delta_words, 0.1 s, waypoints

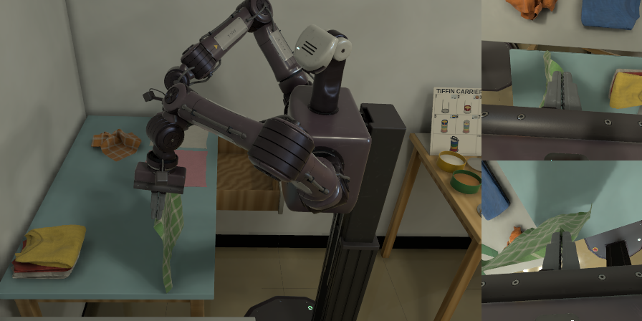R -176 701 1038, -13 96 -27, 35 29 89, 2. L -169 701 781, -13 98 -14, -99 -13 -3, 2. Base. Camera 1868, 2 57 82, 100 -4 0

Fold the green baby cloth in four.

R away 2 tipaway 1 ccw 4 tipleft 1 close 2 L tipaway 0 open 1 B500500500
